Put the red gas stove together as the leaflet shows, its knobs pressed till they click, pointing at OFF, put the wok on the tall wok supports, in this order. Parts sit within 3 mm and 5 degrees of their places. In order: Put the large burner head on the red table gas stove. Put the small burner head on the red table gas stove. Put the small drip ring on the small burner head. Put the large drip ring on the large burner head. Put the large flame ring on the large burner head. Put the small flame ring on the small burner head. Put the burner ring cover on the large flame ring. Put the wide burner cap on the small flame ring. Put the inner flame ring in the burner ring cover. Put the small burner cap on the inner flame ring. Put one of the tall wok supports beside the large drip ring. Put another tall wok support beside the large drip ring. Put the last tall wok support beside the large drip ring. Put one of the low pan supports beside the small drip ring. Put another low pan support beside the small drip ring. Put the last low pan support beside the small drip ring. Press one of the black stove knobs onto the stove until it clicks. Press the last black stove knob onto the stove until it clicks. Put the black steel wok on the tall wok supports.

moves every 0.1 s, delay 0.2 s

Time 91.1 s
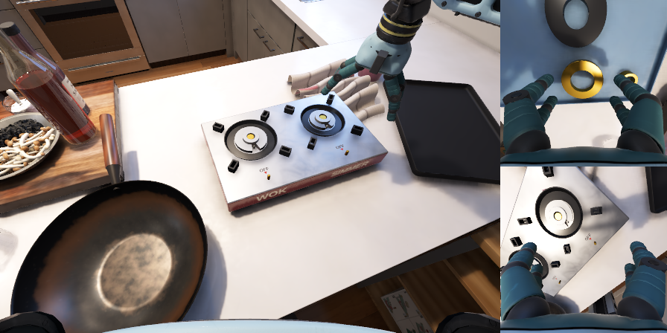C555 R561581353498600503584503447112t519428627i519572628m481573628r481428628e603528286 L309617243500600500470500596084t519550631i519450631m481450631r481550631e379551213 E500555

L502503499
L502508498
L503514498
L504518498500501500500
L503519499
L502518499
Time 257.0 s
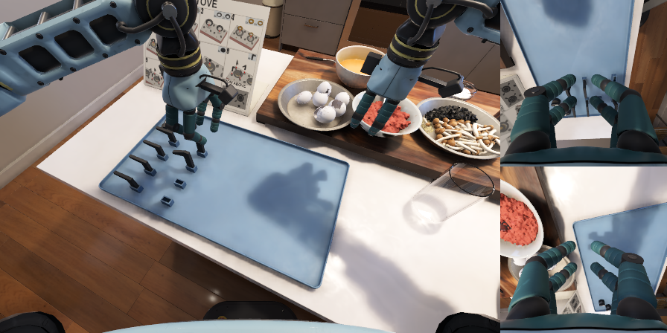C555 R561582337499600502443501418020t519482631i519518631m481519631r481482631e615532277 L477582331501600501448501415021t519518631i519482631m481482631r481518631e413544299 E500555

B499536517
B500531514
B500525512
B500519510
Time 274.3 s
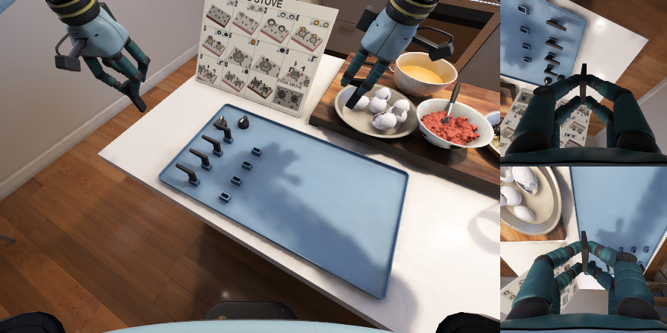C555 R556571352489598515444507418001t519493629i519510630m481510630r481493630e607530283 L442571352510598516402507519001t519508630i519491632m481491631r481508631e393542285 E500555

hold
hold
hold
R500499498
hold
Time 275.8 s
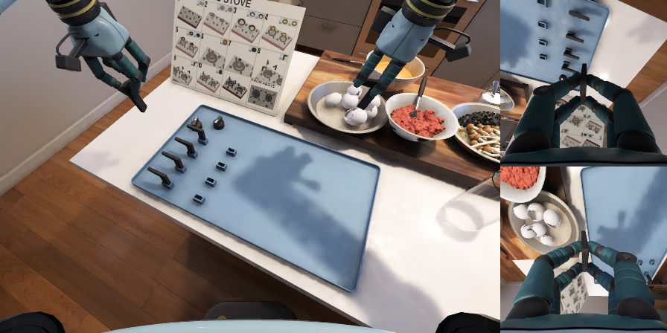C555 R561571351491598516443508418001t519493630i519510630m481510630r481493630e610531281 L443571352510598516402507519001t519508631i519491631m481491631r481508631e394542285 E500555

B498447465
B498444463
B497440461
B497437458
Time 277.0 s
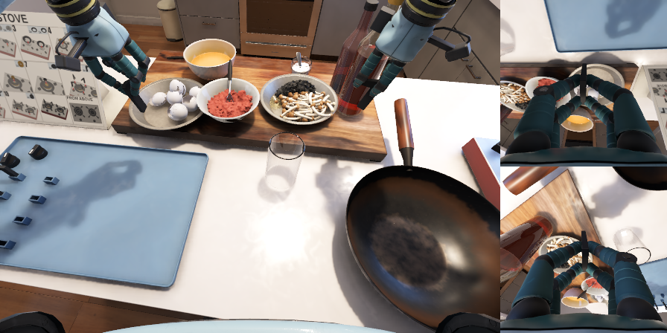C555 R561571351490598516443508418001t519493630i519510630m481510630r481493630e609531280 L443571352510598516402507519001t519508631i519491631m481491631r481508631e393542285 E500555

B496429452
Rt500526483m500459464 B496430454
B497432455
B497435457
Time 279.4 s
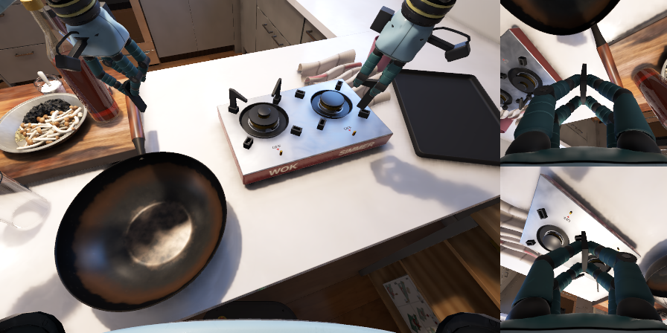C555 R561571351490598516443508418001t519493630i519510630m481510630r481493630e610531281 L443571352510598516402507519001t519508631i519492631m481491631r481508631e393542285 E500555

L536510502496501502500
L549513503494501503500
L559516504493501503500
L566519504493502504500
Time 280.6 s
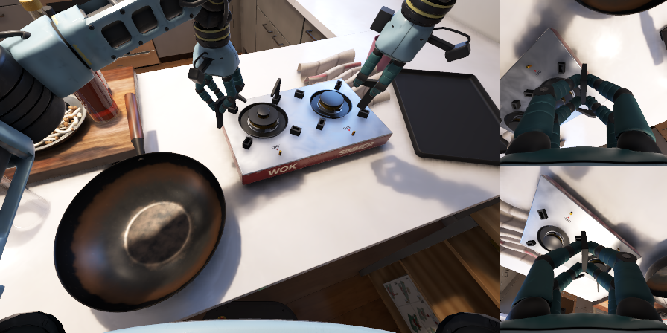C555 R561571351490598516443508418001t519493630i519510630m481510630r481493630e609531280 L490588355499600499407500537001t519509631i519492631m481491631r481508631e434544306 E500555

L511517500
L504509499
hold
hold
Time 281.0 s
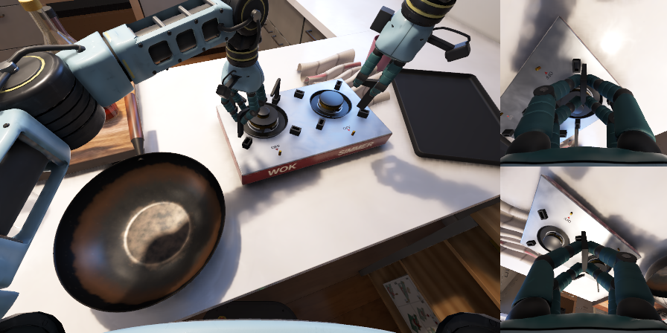C555 R560571351490598516443508418001t519493630i519510630m481510630r481493630e609531280 L498595356500600499410500545001t519509631i519492631m481491631r481508631e439547306 E500555

hold
hold
hold
hold
hold
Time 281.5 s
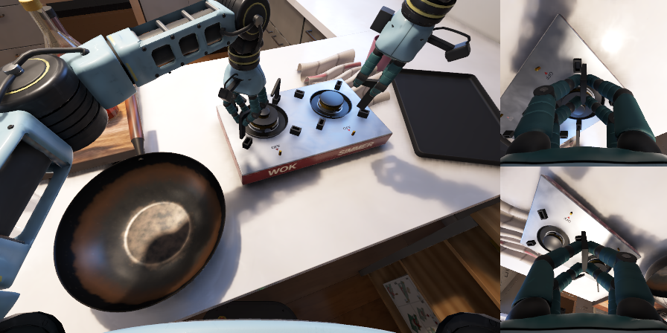C555 R561571351490598516443508418001t519493630i519510630m481510630r481493630e609531280 L499596356500600500411500545001t519509631i519492631m481491631r481508631e440547306 E500555

hold
hold
L497499498
L496499498
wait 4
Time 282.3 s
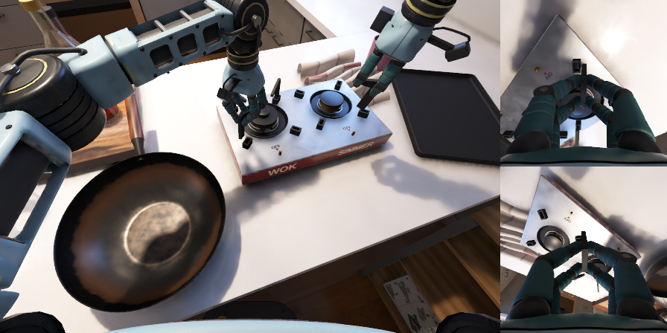C555 R561571351490598516443508418001t519493630i519510630m481510630r481493630e609531280 L498596356500600500411500545001t519509631i519492631m481491631r481508631e439548306 E500555

hold
L501500498
L504500497
L505500496499500499500
L506500496499499499500
L506501496
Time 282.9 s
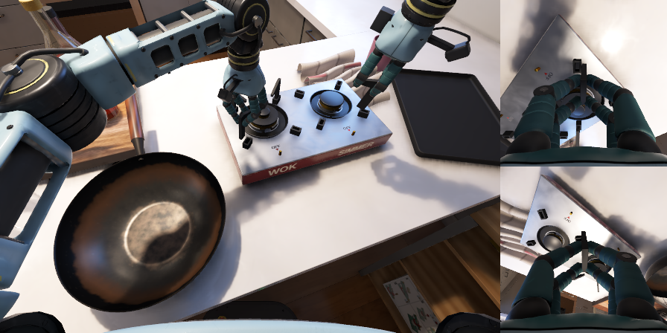C555 R561571351490598516443508418001t519493630i519510630m481510630r481493630e609531280 L499596355500600500411500545001t519509631i519492631m481491631r481508631e439548306 E500555

L506501496
L503503497
L501504498499500500500
L499505498
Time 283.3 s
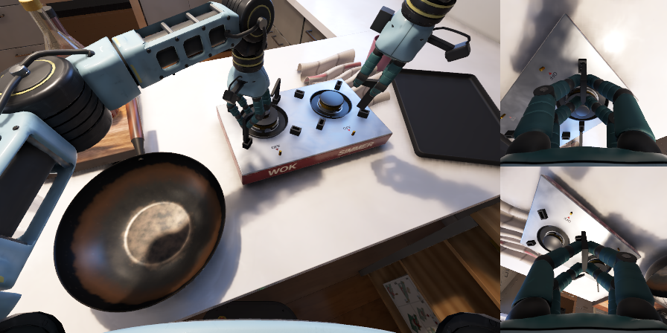C555 R561571351490598516443508418001t519493630i519510630m481510630r481493630e609531280 L501597355501600499410501544001t519509631i519492631m481491631r481508631e441548306 E500555

L499506498
L499506498
L499506499
L498506499
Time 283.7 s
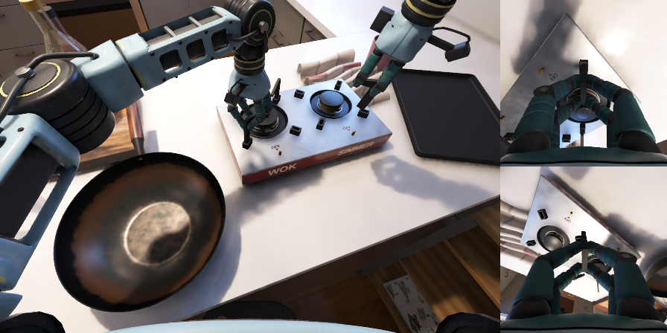C555 R560571351490598516443508418001t519493630i519510630m481510630r481493630e609531281 L501599354501600498410502544001t519508631i519492631m481491631r481508631e442549306 E500555

L498506499
L499505499
L499503499
hold
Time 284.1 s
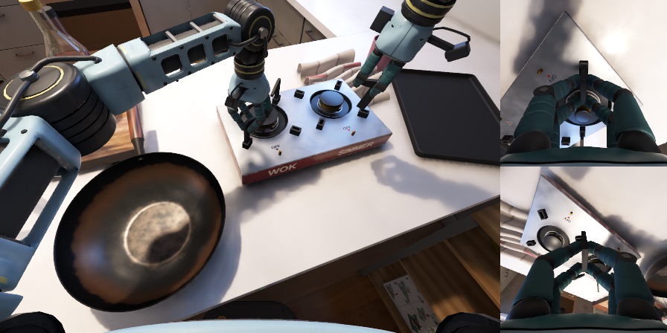C555 R560571351490598516443508418001t519493630i519510630m481510630r481493630e609531281 L501601355501600498410502544001t519508631i519492631m481491631r481508631e442550306 E500555

hold
hold
L498500498t500481491i500534477m500532477r500469478
Lt500495498i500509496m500509496r500492496
Lt500501500i500498500m500498500r500501500
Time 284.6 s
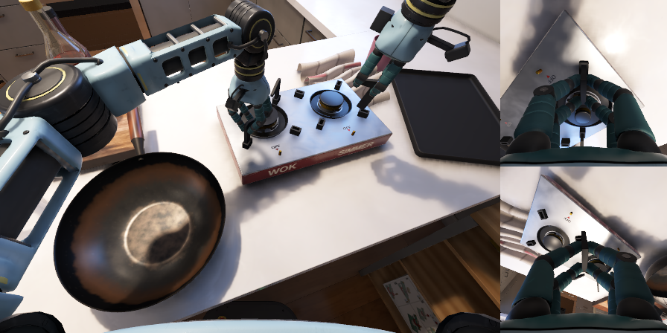C555 R560571351490598516443508418001t519493630i519510630m481510630r481493630e609531281 L501602355501600498410502544001t519509631i519492631m481491631r481508631e442550306 E500555

L499499499t500503500i500496500m500496500r500503500
L499498499t500506500i500493500m500494500r500506500
L499496499t500509500i500491499m500492500r500509500
Rt500525485i500457461m500459463 L499487498t500506500i500494499m500494500r500507500
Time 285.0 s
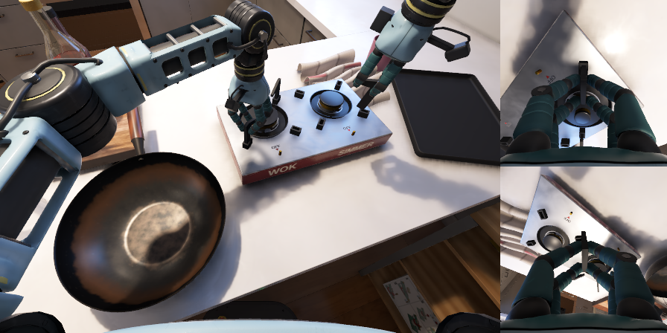C555 R561571351490598516443508418001t519493630i519510630m481510630r481493630e609531281 L501602355501600498410502544007t519511631i519488632m481488631r481511631e442550306 E500555

L499478498501501500500m500497500r500504500
L498471498501509500500r500501500
L498469497500518500500i500501500
L496472496500531500500
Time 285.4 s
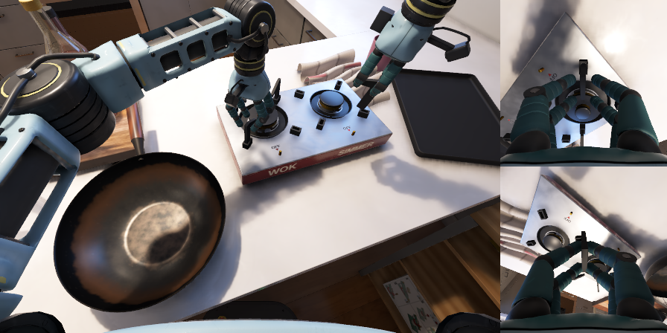C555 R561571351490598516443508418001t519493630i519510630m481509630r481492630e609531280 L501598355501600498411502545021t519518631i519481631m481482631r481518631e442549306 E500555

L495478495500541500500
L492482494500548500500
L490485493500551500500
L488487492500552500500
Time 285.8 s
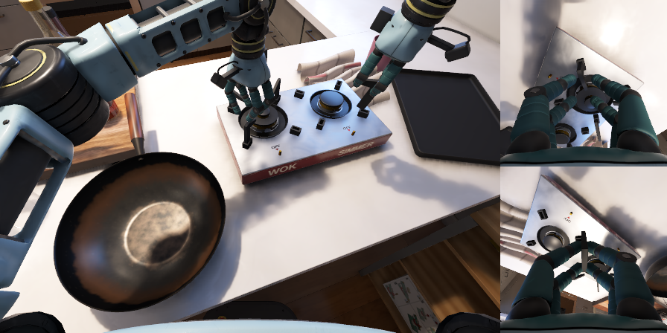C555 R561571351490598516443508418001t519493630i519510630m481509630r481492630e609531281 L500589354500600498436501577020t519518631i519482631m481482631r481518631e441544306 E500555

L487488490500553500500
L486490489500553500500
R498499499 L486491489500553500500
R492502502499500499500 L485492489500553500500
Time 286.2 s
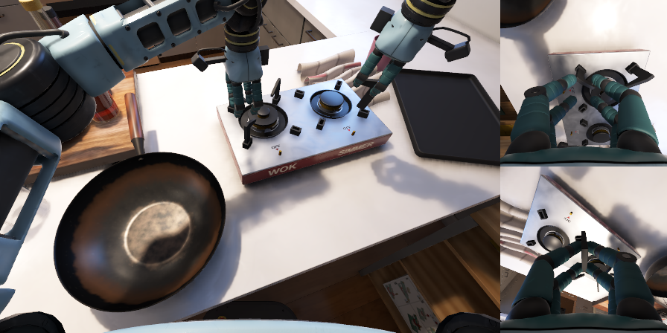C555 R561571351490598516443508418001t519493630i519510630m481509630r481492630e609531281 L497585352499600499481501598020t519518631i519482631m481482631r481518631e438543306 E500555

R484506506497500498500 L485493489501554499500
R473512511495500497500 L484494489501554499500
R464518516493499496500 L483495489501553499500
R457523519492498494500 L483496489501553499500
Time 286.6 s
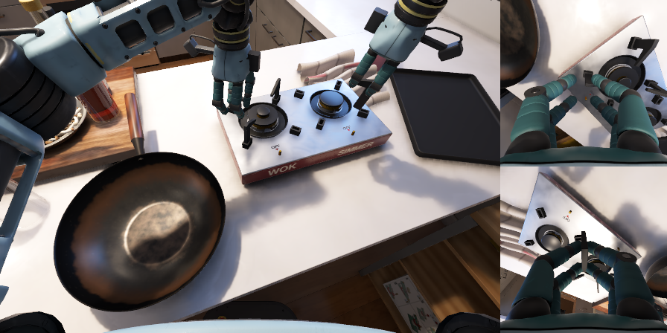C555 R558572353491599514444507418001t519493630i519510630m481509630r481492630e607530282 L493583349499600500539500592020t519518631i519482631m481482631r481518631e432542305 E500555

R453527521491497493500 L484496488501553499500
R451530522493495494500 L484496488502553499500
R452533521495493495500 L484496488502554499500
R458534517497492497500 L484497488502554500500
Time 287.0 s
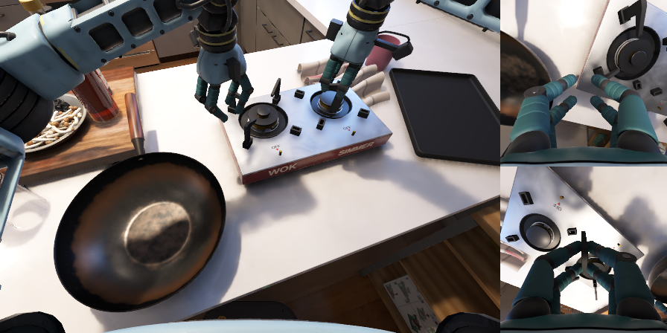C555 R546579359497600504446502416001t519493630i519510630m481509630r481492630e594530293 L488581345501600502583499555020t519518631i519482631m481482631r481518631e426543304 E500555

R466534513499492499500 L485497488501553500500
R477530509 L485498488501553501500
R487525505501496501500 L485498488501553501500
R494516502 L483498486502553501500
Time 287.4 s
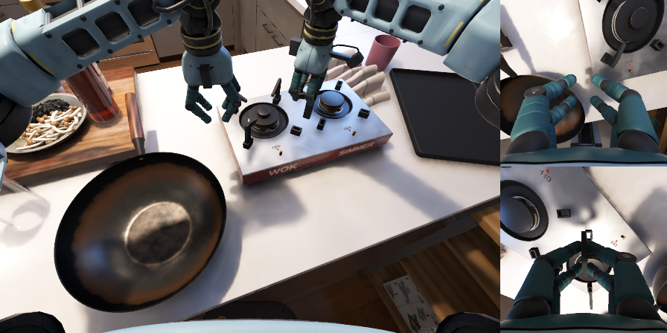C555 R533590365500600499453500412001t519493630i519510630m481509630r481492630e578535301 L483581342502600503600498499020t519518631i519482631m481482631r481518631e419544302 E500555

R498509500501499500500 L480498484502553501500
L478498483502554501500
L477499483501554501500
R500499498 L477499483501554501500
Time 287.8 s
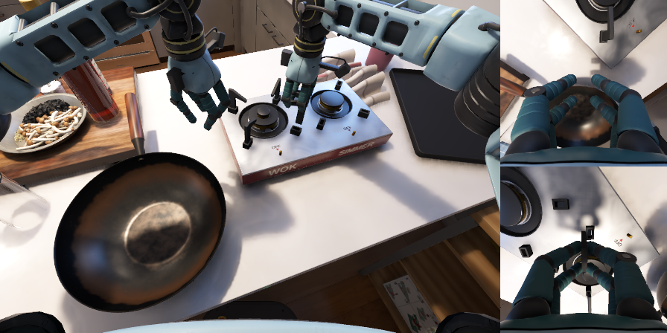C555 R530596366500600500455500411001t519493630i519510630m481509630r481492630e575538303 L478580338503600504583499444020t519518631i519482631m481482631r481518631e413545299 E500555

L477500483501553502500
L478499483501553502500
L478500483501553502500
L478499483501553502500
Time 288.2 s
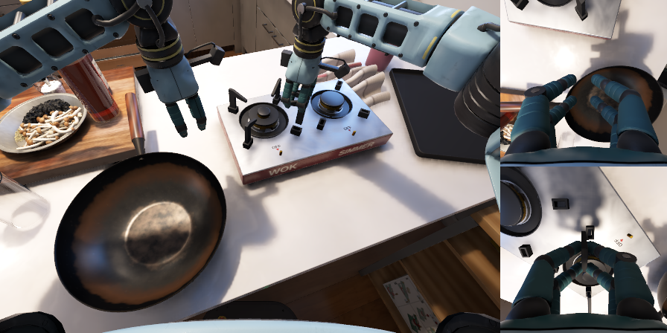C555 R530596366500600500455500411001t519493630i519510630m481509630r481492630e575539303 L470580333504600503538502407020t519518631i519482631m481482631r481518631e405546295 E500555

L478499483501553501500
L479500484501550502500e482501485
L480502485501546502500
L483504487500537503500
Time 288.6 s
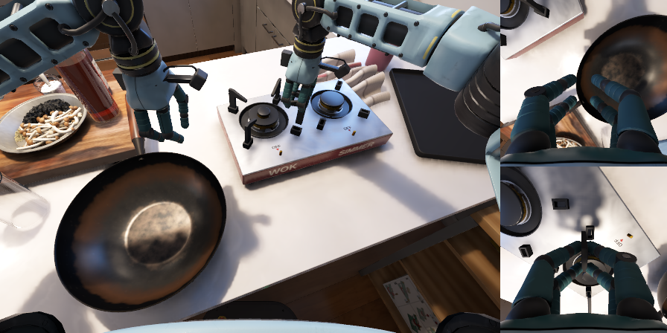C555 R530596366500600500455500411001t519493630i519510630m481509630r481492630e575539303 L463580328504600503480504402020t519518631i519482631m481482631r481518631e399548291 E500555

L487506489499528503500
L492505493498517503500
hold
L499501498
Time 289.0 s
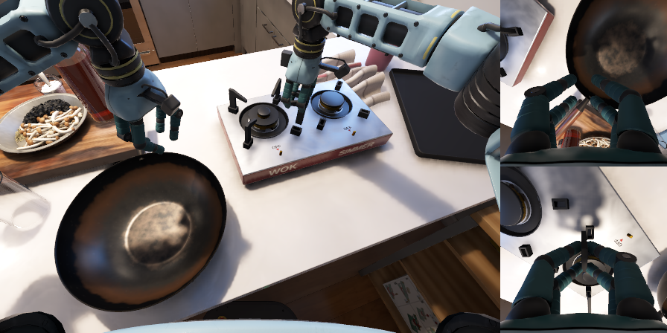C555 R531596366500600500455500411001t519493630i519510630m481509630r481492630e575539303 L458582325503600502443503418020t519518631i519482631m481482631r481518631e394549287 E500555

hold
hold
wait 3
L502499499
hold
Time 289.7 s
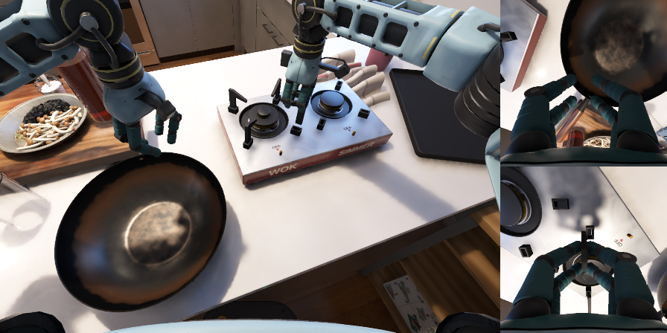C555 R530596366500600500455500411001t519493630i519510630m481509630r481492630e575539303 L457582324501600500439501420020t519518631i519482631m481482631r481518631e393549286 E500555

hold
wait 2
R500499498
R499500496
R498500494499499500500
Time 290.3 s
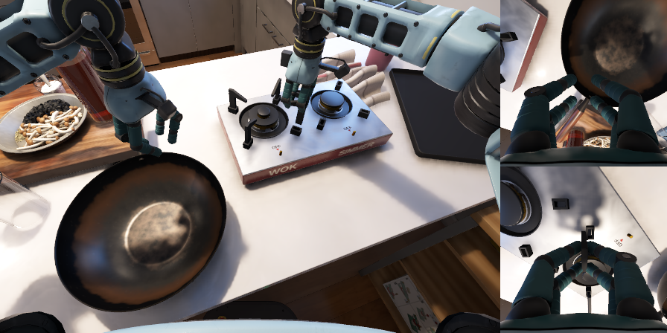C555 R530596366500600500455500411001t519493630i519510630m481509630r481492630e575539303 L457582324501600500439501420020t519518631i519482631m481482631r481518631e394549286 E500555

R497501493
R497501493498499500500
R497501493
R498502494
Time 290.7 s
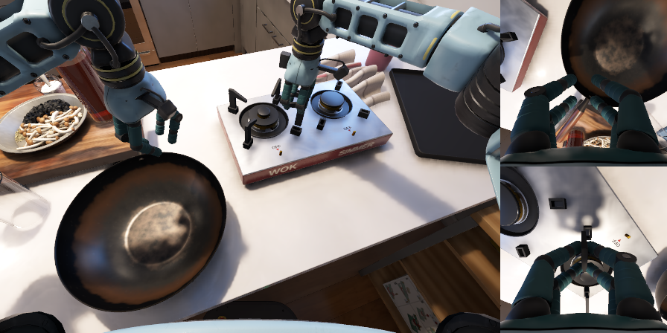C555 R530596365500600500455500410001t519493630i519510630m481509630r481492630e575539303 L457582324501600500439501420020t519518631i519482631m481482631r481518631e394549286 E500555

R499503495499500500500
R500505497
R501505498
R501506498
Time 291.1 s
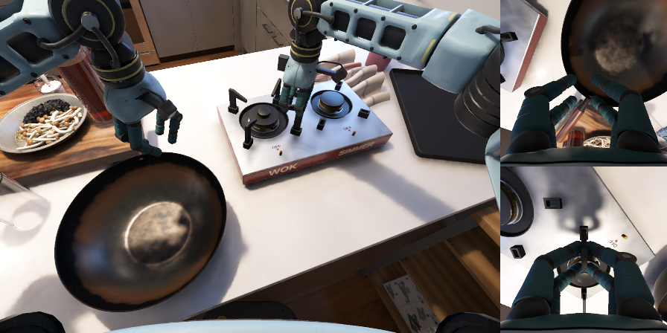C555 R529598363500600498456498410001t519493630i519510630m481509630r481492630e575539303 L457582324501600500439501420020t519518631i519482631m481482631r481518631e394549286 E500555

R500506498
R500506498
R500506499
R500505499
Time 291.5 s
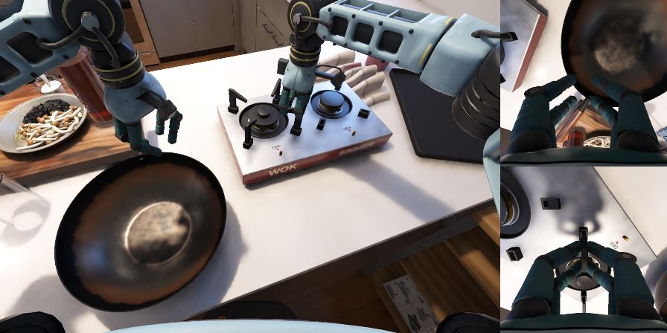C555 R529600363500600498456498410001t519493630i519509630m481509630r481492630e575540303 L457582324501600500439501420020t519518631i519482631m481482631r481518631e394549286 E500555

R500504499
hold
R500501499
hold
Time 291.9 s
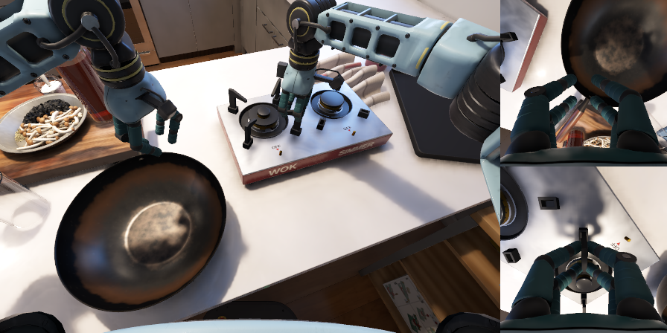C555 R529602363500600498456498410001t519493630i519509630m481509630r481492630e575541304 L457582324501600500439501420020t519518631i519482631m481482631r481518631e394549287 E500555

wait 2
R500500499t500514493i500474484m500475485r500524486
Rt499500500i500500501m500501500r500501500
Rt500498500i500502500m500502500r500498500
Rt500496500i500504500m500504500r500496500
R500498498t500492500i500506500m500506500r500492500
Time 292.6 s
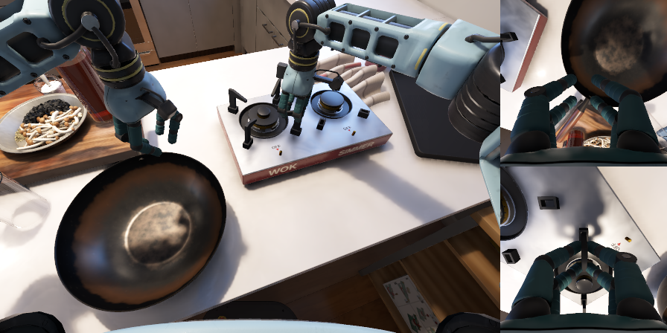C555 R529602364500600498456498410003t519492630i519510630m481510630r481492631e575541304 L457582324501600500439501420020t519518631i519482631m481482631r481518631e394549287 E500555

R500496498t500491500i500507500m500507500r500491500
R501488498t500494500i500504500m500504500r500494500
R501477498500501500500
R499464498501508500500m500500501
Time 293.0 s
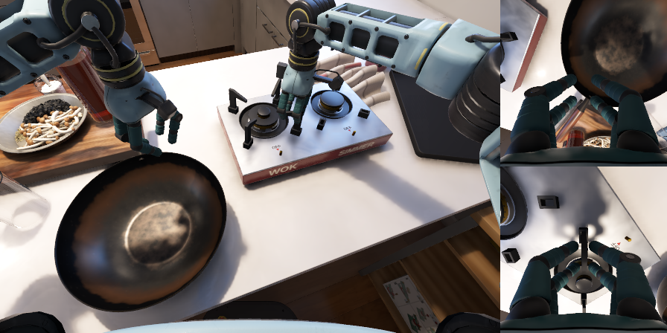C555 R529601363500600498456498410018t519483631i519517631m481517630r481483631e575541303 L457582324501600500439501420020t519518631i519482631m481482631r481518631e394549286 E500555

R495455497501516500500
R487456494502523500500
R479463491502526501500
R475475489502521501500t500500501
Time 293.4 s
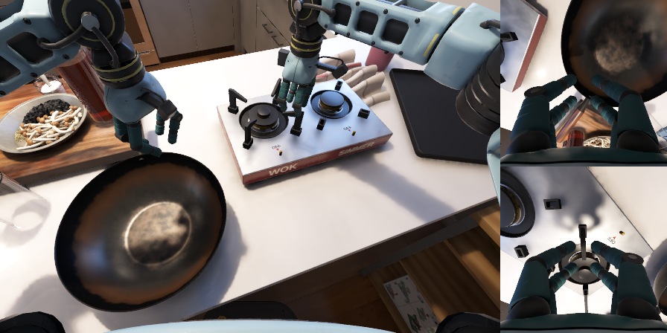C555 R528592363500600498450499414020t519482630i519518631m481518631r481482631e575537303 L457582324501600500439501420020t519518631i519482631m481482631r481518631e394549286 E500555

R475486489 L501500499
R483494491
R491497495
hold
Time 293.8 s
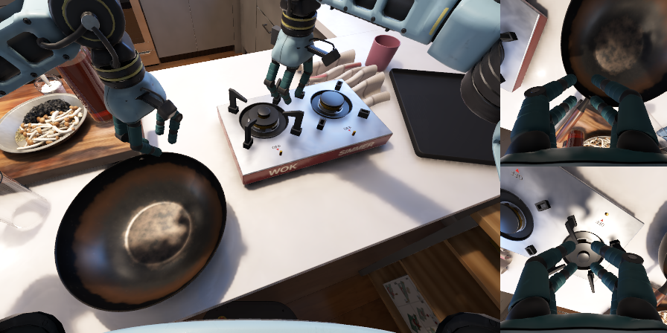C555 R520583361499600501430500428020t519481631i519518631m481518631r481482631e571532303 L458582324501600500439501420020t519518631i519482631m481482631r481518631e394549287 E500555

R500499498
hold
hold
B500501501
B500504503
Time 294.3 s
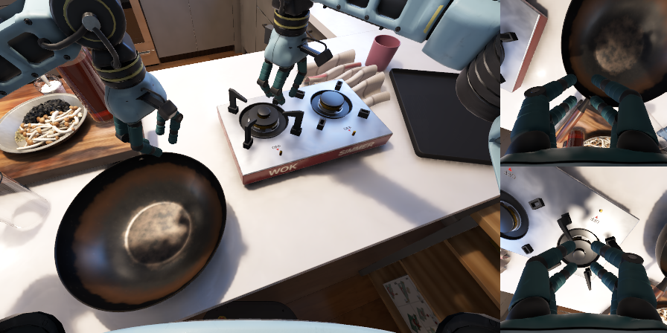C555 R519582360499600501430500429020t519482631i519518631m481518631r481482631e571532302 L458582324501600500439501420020t519518631i519482631m481482631r481518631e394549287 E500555

B500509506
B500514510
B500519513
B500524517
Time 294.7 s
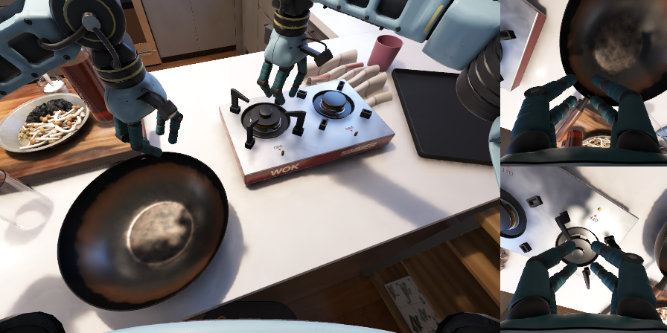C555 R518582360499600501430500429020t519482631i519518631m481518631r481482631e570532302 L457582324501600500439501420020t519518631i519482631m481482631r481518631e393549287 E500555

B499529520
B499533523
B499538526
B499542529
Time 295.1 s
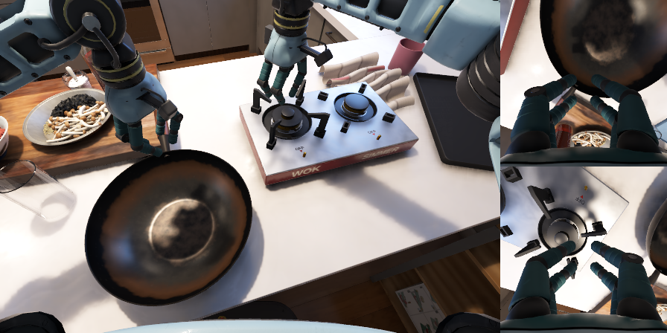C555 R518582360499600501430500429020t519482631i519518631m481518631r481482631e568532303 L457582324501600500439501420020t519518631i519482631m481482631r481518631e391549285 E500555

B499545532
B499549535
B498553537
B498556539
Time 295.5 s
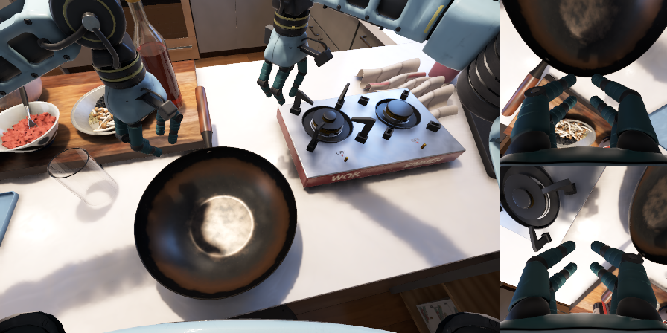C555 R519582360499600501430500429020t519482631i519518631m481518631r481482631e567532303 L458582324501600500439501420020t519518631i519482631m481482631r481518631e390549285 E500555

B498559542
B498562544
B497564545
B497566546
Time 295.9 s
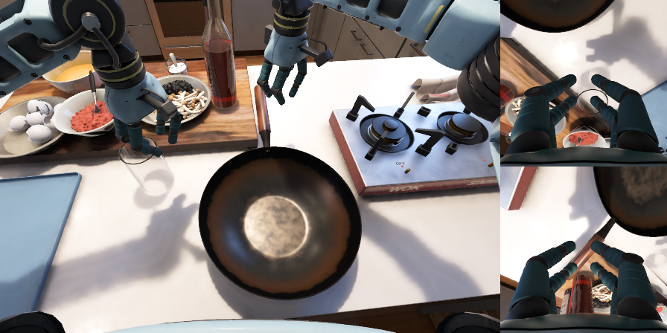C555 R518582360499600501430500429020t519482631i519518631m481518631r481482631e570532302 L458582324501600500439501420020t519518631i519482631m481482631r481518631e393549286 E500555

B497567547
B497569548
B497570549
B497571550
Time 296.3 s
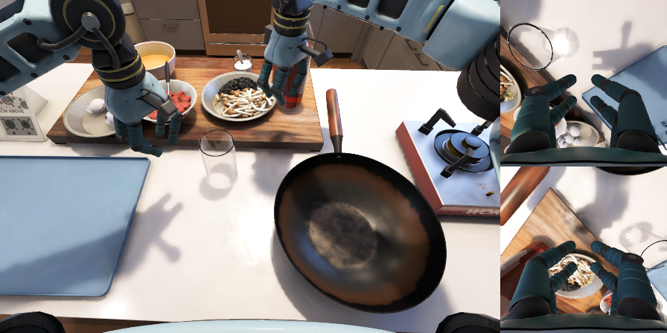C555 R519582360499600501430500429020t519482631i519518631m481518631r481482631e571532302 L458582324501600500439501420020t519518631i519482631m481482631r481518631e394549286 E500555

B497571550
B497571550
B497570550
B496570549
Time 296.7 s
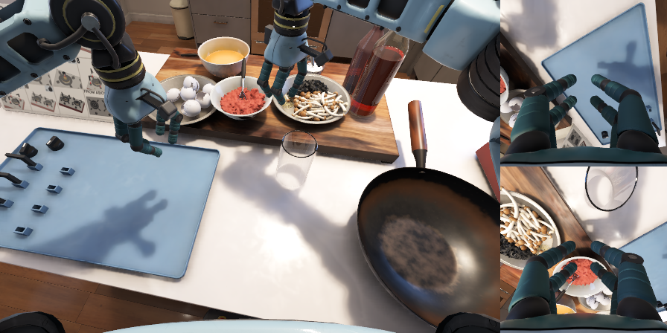C555 R519582360499600501430500429020t519482631i519518631m481518631r481482631e571532302 L458582324501600500439501420020t519518631i519482631m481482631r481518631e394549286 E500555

B497569548
B497567547
B497565546
B497564545
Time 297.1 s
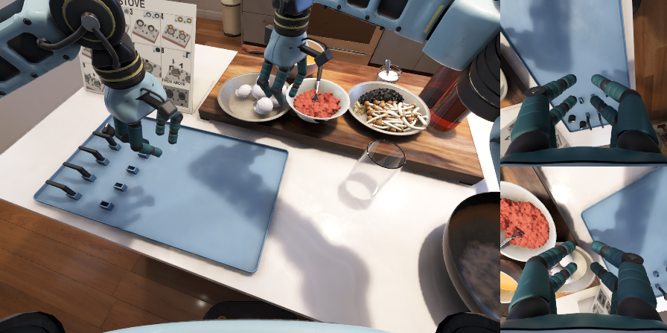C555 R519582360499600501430500429020t519482631i519518631m481518631r481482631e571532302 L458582324501600500439501420020t519518631i519482631m481482631r481518631e394549286 E500555

B498561543
B498558541
B498555539
B498552537
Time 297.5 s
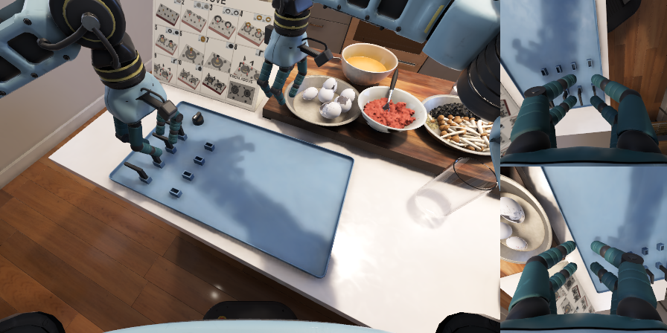C555 R519582360499600501430500429020t519482631i519518631m481518631r481482631e571532302 L458582324501600500439501420020t519518631i519482631m481482631r481518631e394549286 E500555

B499549534
B499545531
B499541528
B499536526
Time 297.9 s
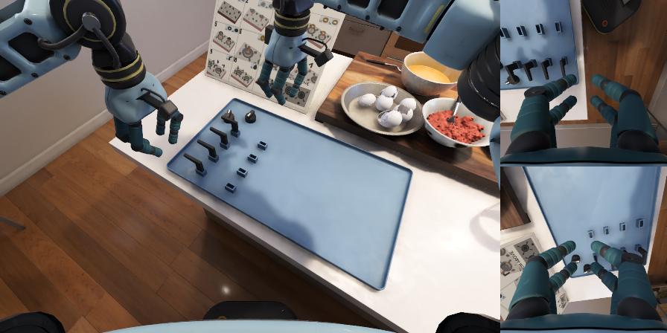C555 R519582360499600501430500429020t519482631i519518631m481518631r481482631e568532303 L458582324501600501439501420020t519518631i519482631m481482631r481518631e391549286 E500555

B499532523
B499528520
B500523516
B500518513
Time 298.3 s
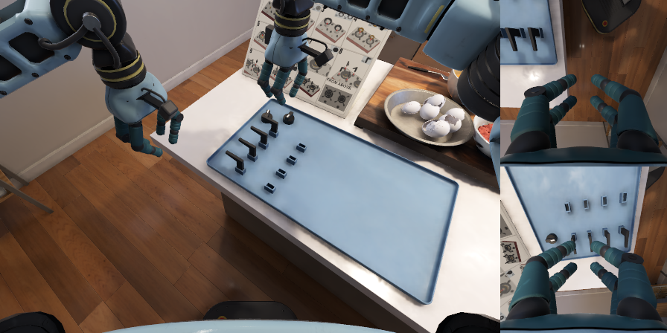C555 R519582360499600501430500429020t519482631i519518631m481518631r481482631e572532302 L458582324501600500439501420020t519518631i519482631m481482631r481518631e395549287 E500555

B500513509
B500508505
hold
hold
